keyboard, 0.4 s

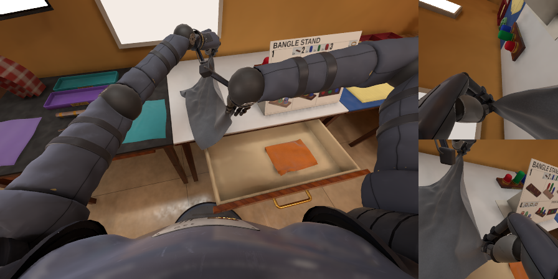R 73 372 358, -20 98 10, 48 1 88, 0, tips 15 44 124, 22 52 126, 5 49 126, -13 47 121, -28 49 109. L 9 346 695, -3 78 62, -86 30 -41, 0, tips 14 -47 123, 22 -52 126, 4 -45 125, -13 -47 122, -28 -49 109. Base. Head -3 58. Camera 1301, 0 85 53, 100 0 0

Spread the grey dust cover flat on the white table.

R> a1 r2 L> a2 r2
